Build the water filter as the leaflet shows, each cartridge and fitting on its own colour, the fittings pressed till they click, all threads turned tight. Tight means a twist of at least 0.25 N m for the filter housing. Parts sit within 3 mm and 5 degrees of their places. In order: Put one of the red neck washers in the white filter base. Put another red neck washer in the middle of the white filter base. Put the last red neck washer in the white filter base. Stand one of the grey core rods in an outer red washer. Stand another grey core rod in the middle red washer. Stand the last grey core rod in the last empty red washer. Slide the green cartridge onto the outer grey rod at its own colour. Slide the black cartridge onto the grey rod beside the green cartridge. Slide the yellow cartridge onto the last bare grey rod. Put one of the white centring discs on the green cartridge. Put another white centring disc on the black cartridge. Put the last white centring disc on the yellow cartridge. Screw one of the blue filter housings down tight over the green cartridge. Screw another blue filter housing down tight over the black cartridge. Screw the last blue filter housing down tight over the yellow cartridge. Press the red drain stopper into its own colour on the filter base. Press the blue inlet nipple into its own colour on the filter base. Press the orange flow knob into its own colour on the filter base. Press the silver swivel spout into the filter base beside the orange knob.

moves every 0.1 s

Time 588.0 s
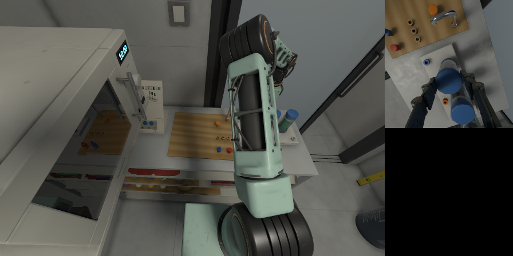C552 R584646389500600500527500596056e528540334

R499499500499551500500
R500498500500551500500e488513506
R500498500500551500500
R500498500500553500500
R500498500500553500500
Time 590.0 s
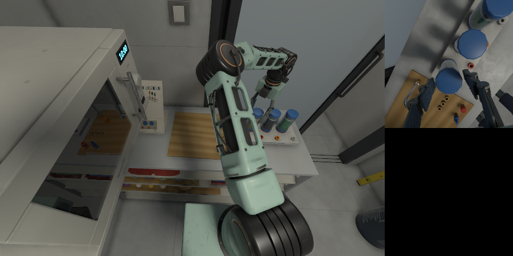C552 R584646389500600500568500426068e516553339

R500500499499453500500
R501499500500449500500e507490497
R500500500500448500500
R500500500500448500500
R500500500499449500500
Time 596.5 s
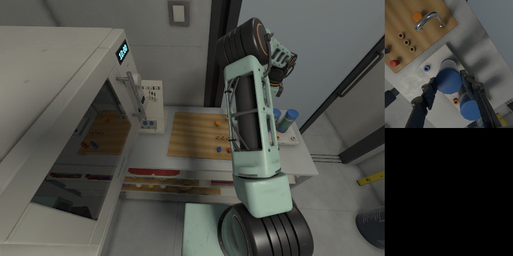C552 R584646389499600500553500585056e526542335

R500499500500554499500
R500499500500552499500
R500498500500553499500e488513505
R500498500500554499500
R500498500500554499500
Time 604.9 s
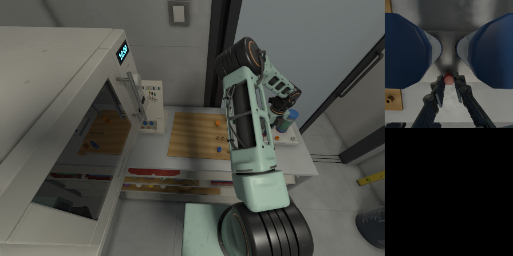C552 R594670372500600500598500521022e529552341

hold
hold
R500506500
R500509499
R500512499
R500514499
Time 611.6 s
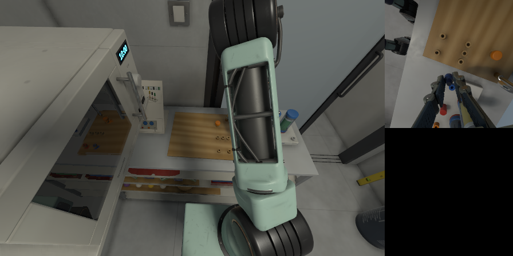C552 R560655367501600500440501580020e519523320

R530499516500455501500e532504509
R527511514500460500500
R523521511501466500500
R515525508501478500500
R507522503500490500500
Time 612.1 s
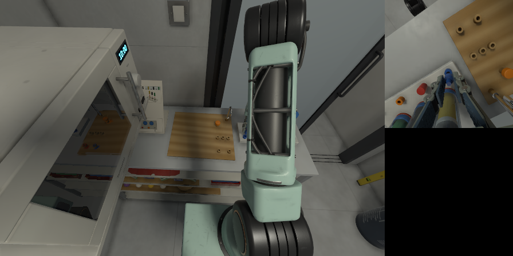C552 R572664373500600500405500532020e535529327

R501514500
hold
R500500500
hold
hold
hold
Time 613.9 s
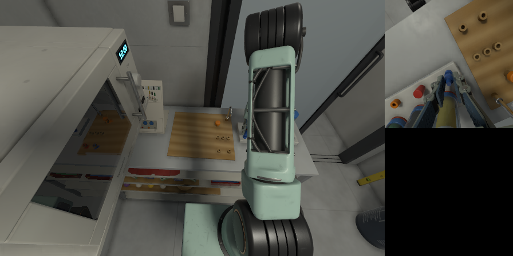C552 R572667374500600499405500531020e536532329

R500502503
R499502503
R498502502
R498503500
R498503499
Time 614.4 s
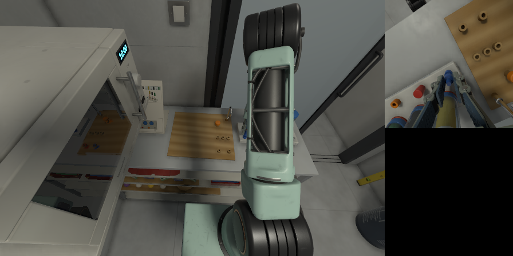C552 R572668374501600500405501531020e536532329

R499503498
R501503498
R502503499
R503501501
R503500502
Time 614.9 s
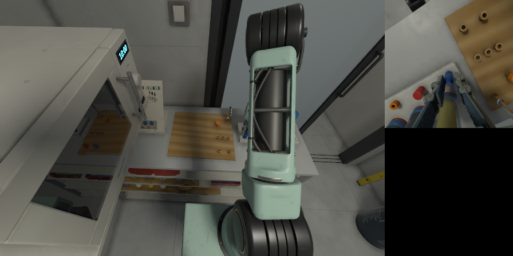C552 R572668373500600500405500531020e537532329

R502500503
R501501504
R501501503
R500502502
R500505501
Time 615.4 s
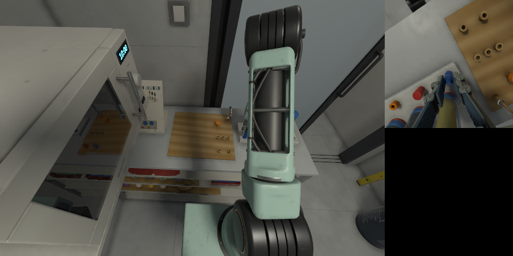C552 R572669374500600499405500531020e537533330

R500507501
hold
hold
R500507501
R500509501
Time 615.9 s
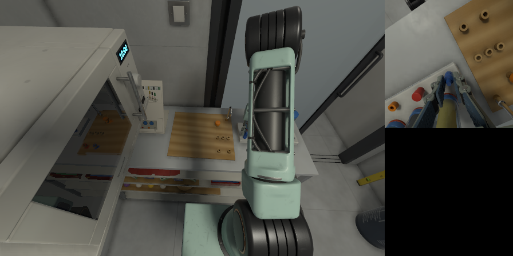C552 R572670374500600500405500531020e537534331

R500512501
R500514501
R500515501
R500514501
R500509501
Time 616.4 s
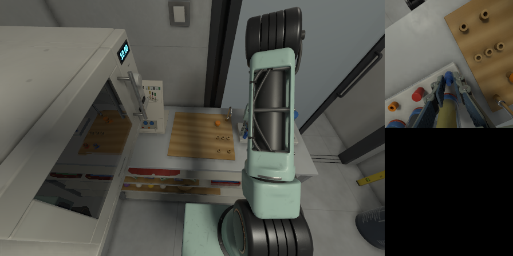C552 R572670374500600500405500531020e538534331

R500505501
R500504501
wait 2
R500501501
R500499501
R500498501
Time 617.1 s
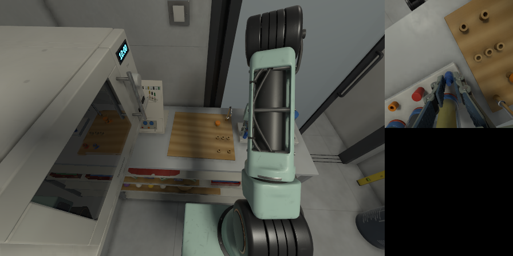C552 R572670373500600500405500531020e537533330

hold
hold
hold
R501497501
R501493501
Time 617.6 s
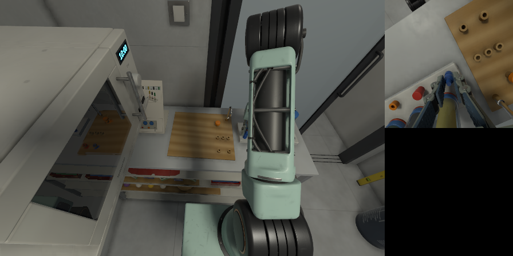C552 R572668373500600499405500531020e537533330

R500489501
R500489501e495493495
R500493499e496497498
R500499499
R500506500
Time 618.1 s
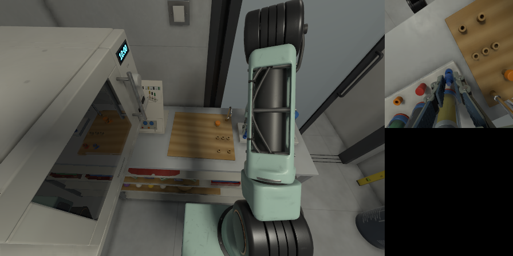C552 R572665374500600500405500531020e536531328

R500511500
R500510500
R500508500
R500509500
R500512500
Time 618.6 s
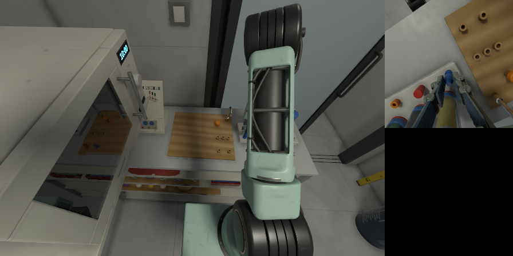C552 R572668374500600500405500531020e537533330

R500516500
R500521500
R500525500
R500527500
R501503503499500500500
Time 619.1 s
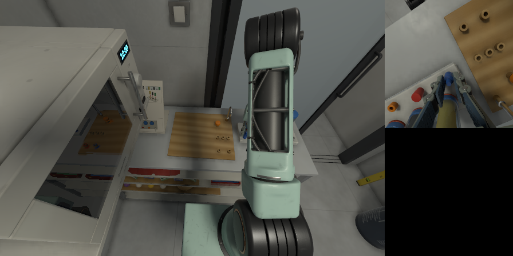C552 R572671373500600500405500531021e537534331

hold
hold
hold
hold
hold
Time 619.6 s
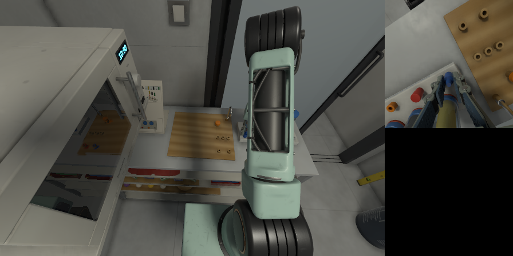C553 R572670374500600500405500531020e537534330

hold
hold
R501498500
R501501499
hold
R502496500
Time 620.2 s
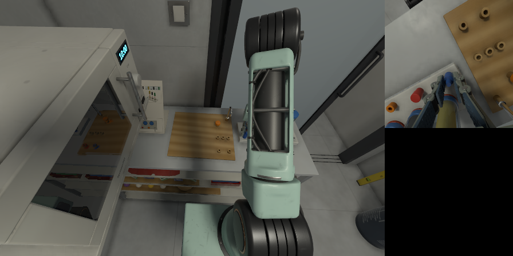C553 R572671374500600500405500531020e537534330

hold
hold
R502496500501500500525
hold
hold
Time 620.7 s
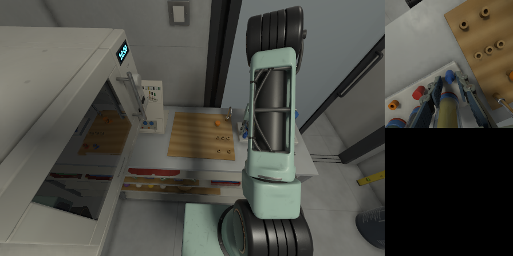C552 R573670374500600501405500531039e538533330

hold
hold
hold
R499494500
R499483500
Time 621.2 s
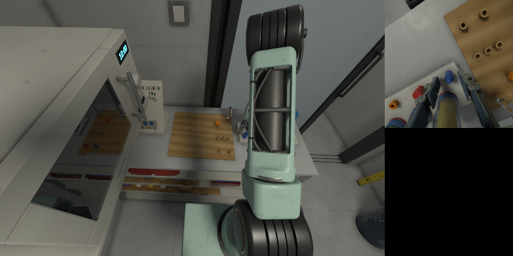C552 R572668374500600501405500531046e537533329

R498469501500501500500
R494458504499502500500
R488452509499504500500
R479452515500507500500
R471456521500510500500
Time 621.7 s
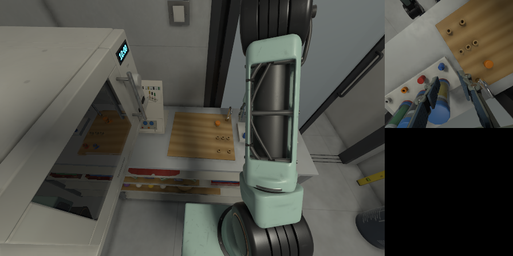C552 R565644379500600501408500539046e530522320

R464463525500512500500
R460470528500514500500e473502499
R456474531500515500500
R457490529500514500500
R462513526500513500500
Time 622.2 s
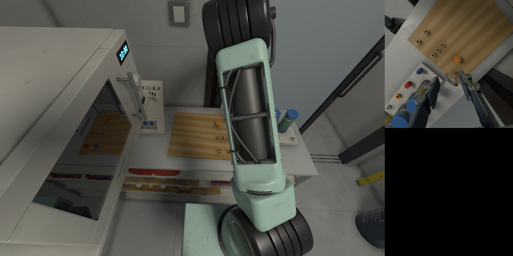C552 R543633394501600501421500562046e517524320

R472535520500510500500
R486550510
R496556502
R500556500501500501500
R501547499
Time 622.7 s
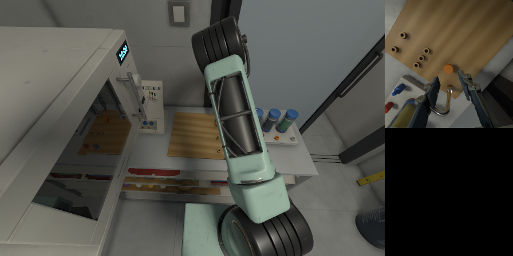C552 R538660398501600500426500567046e513538330

R501536499
R501522499
R500510500
hold
R500499500
hold
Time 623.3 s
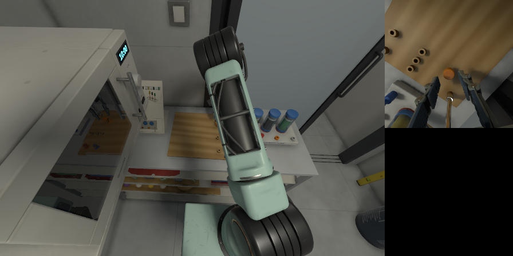C552 R538668398500600501426500567046e514544334

R500505500
R498514499e496510504
R498519499
R499518500
R500512500
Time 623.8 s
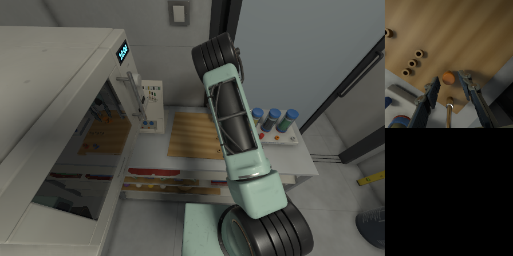C552 R537673398501600501426500567046e513548336

R500506500
hold
hold
R500500500500500500460
R500500500500500500460
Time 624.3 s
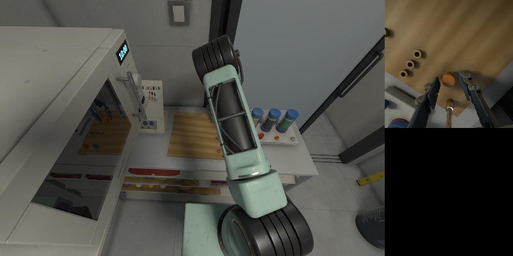C552 R537676398500600501426500567046e513549337

R500500500500500500460
R500500500500500500464
hold
hold
R500498500
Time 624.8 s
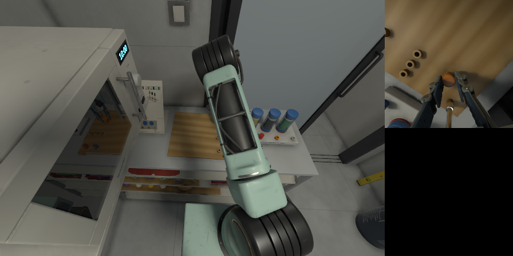C552 R537676398500600501426500567028e513549337

R500488500
R500476500
R500462500
R500453500
R501446500
